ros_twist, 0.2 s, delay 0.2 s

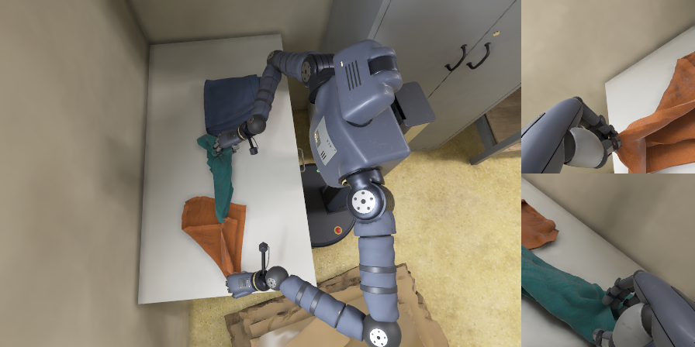R 439 -192 860, 21 3 -98, 97 -13 20, 37, tips 15 21 124, 21 72 125, 4 74 125, -13 69 122, -28 72 109. L 509 326 902, 23 -6 -97, -97 4 -24, 0, tips 23 -44 123, 23 -56 127, 6 -42 121, -12 -47 122, -28 -49 109. Base. Camera 391 344 2025, -6 -33 -94, -97 24 -2

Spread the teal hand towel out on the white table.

right_twist: {linear: {x: 0.000, y: 0.000, z: -0.002}, angular: {x: 0.03, y: 0.07, z: 0.00}}
right_gripper: {position: 0.034}
right_thumb: {thumb_x: 0.000, thumb_y: 0.000, thumb_z: 0.000}
right_index: {index_x: 0.000, index_y: 0.000, index_z: 0.000}
right_middle: {middle_x: 0.000, middle_y: -0.005, middle_z: 0.002}
right_ring: {ring_x: 0.000, ring_y: 0.000, ring_z: 0.000}
right_little: {little_x: 0.000, little_y: 0.000, little_z: 0.000}
left_twist: {linear: {x: 0.000, y: 0.000, z: 0.000}, angular: {x: 0.00, y: 0.00, z: 0.00}}
left_gripper: {position: 0.000}
left_thumb: {thumb_x: 0.000, thumb_y: 0.000, thumb_z: 0.000}
left_index: {index_x: 0.000, index_y: 0.000, index_z: 0.000}
left_middle: {middle_x: 0.000, middle_y: 0.000, middle_z: 0.000}
left_ring: {ring_x: 0.000, ring_y: 0.000, ring_z: 0.000}
left_little: {little_x: 0.000, little_y: 0.000, little_z: 0.000}
cmd_vel: {linear: {x: 0.000, y: 0.000}, angular: {z: 0.00}}
